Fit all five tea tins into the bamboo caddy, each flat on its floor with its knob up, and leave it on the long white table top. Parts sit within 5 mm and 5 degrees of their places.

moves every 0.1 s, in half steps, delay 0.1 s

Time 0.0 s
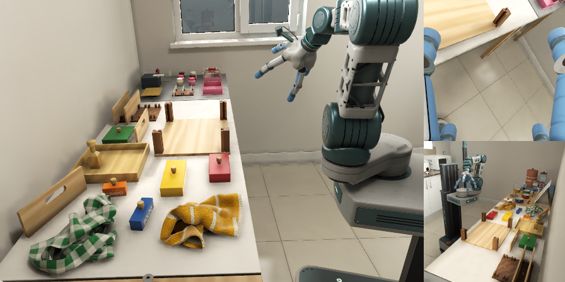C525 R561565519469568566593508535161t500407658i593500658m500593658r407500658e579513406

hold
R500494500
R500480500e500482500
R500466500e500464500
R500460500e500456500
R500468500e500462500
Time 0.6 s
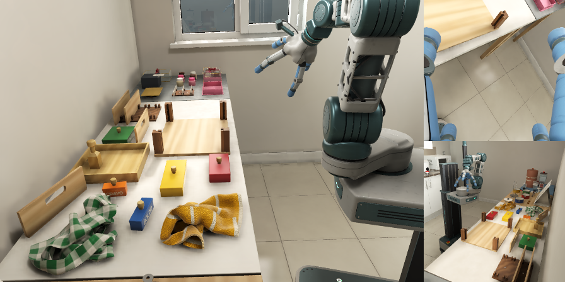C525 R561559519469568566593508535161t500407658i593500658m500593658r407500658e579508406

R500482500e500478500
hold
hold
hold
hold
R493502497499496498500t500502500i498500500m500498500r502500500
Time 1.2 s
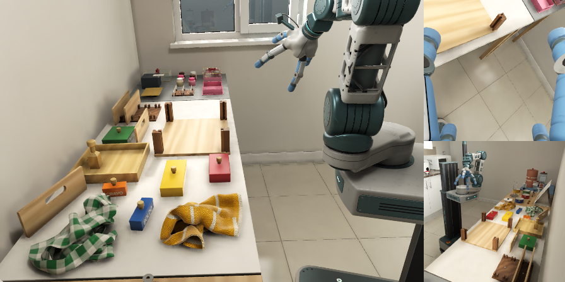C525 R561557519469568566593508535161t500407658i593500658m500593658r407500658e579505406

R487506494501492497500t500512500i488500500m500488500r512500500
R479510489500486496500
R474514485500480493500t500511500i489500500m500489500r511500500
R471516483499476491500t500511499i490500499m500490499r510500499
R465520482498472489500t500511500i489500500m500489500r511500500
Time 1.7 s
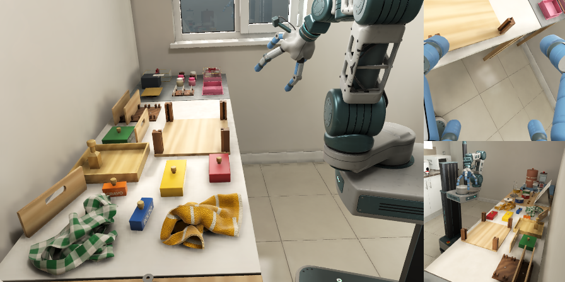C525 R556559517464570562588504547142t500420658i581500658m500581658r419500658e581504407

R462520481500470488500t500511500i489500500m500489500r511500500
R464520480501470490500t500512500i489500500m500489500r511500500
R467520480501472490500t500511500i489500500m500489500r511500500
R465520482501472490500t500511500i489500500m500489500r511500500
R466520483501470490500t500512500i489500500m500489500r511500500
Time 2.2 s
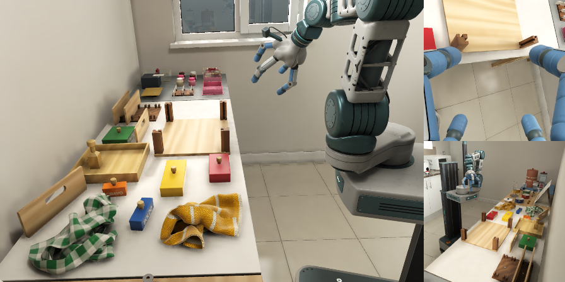C525 R546565511457574552573495568108t500438658i565500658m500565658r435500658e584503410

R468520482501470490500t500512500i489500500m500489500r511500500
R468520482502470492500t500512500i488500500m500488500r512500500
R468520482502472492500t500512500i488500500m500488500r512500500
R469520484502472492500t500512500i488500500m500488500r512500500
R469520484502470492500t500513500i487500500m500487500r513500500
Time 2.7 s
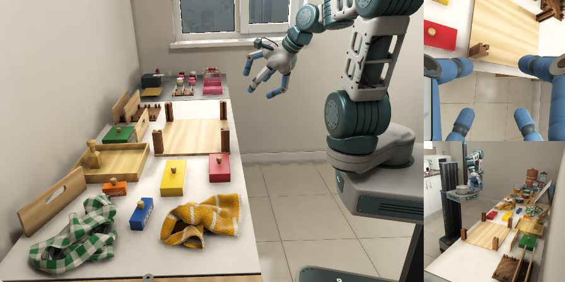C525 R536571505450578539548487587070t500458658i547500658m500547658r453500658e585502415

R469522484504470491500t500513500i487500500m500487500r513500500
R469522484504470491500t500512500i487500500m500487500r513500500
R470522486502470492500t500506500i487500500m500487500r513500500
R473522486502472492500t500503499i495500499m500495499r505500499
R472522485505472492500t500511496i485500494m500484494r516500494
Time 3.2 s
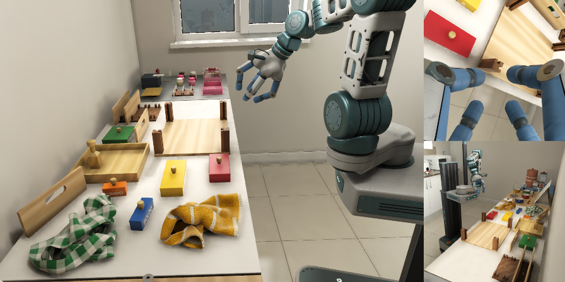C525 R528577501448581527521482596038t500472658i529500658m500529658r471500658e585501422

R471522483505470492500t500504499i495500498m500495498r505500498
R472524485505470492500t500508497i487500495m500487495r513500495
R473524486505470492500t500495502i503500503m500504503r496500503
R473524486505470492500r496500503
R473526486503470493500
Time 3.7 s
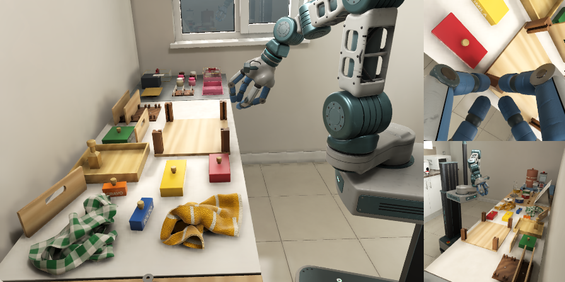C525 R521583497448584517495477597024t500478656i521500655m500521655r479500655e583501429

R474528488503470493500m500503501
R473528486506472494500
R474528485506472494500
R476528487506470494500
R477530489506470494500
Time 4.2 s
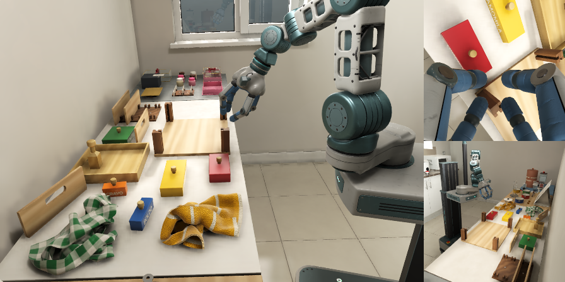C525 R514591493450587507467474591033t500474657i526500658m500526657r475500658e579502437

R477532489506470494500
R478534488506470494500
R479536489506470494500
R480538491505470497500
R483540492505472497500
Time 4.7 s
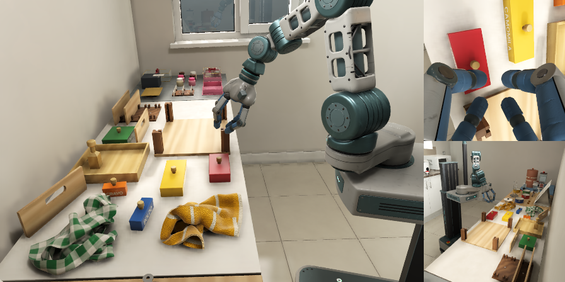C525 R508600489455589498441472576033t500474657i526500658m500526657r475500658e573505445

R486542492507472496500
R487542494507472496500
R492538498505474497500
R494532499505478497500
R499526498503486498500
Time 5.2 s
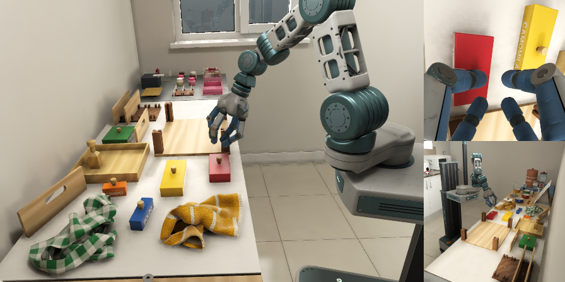C525 R504611488459591491423471557033t500474657i526500658m500526657r475500658e567508452

R501520497502492499500
hold
hold
R500500500
hold
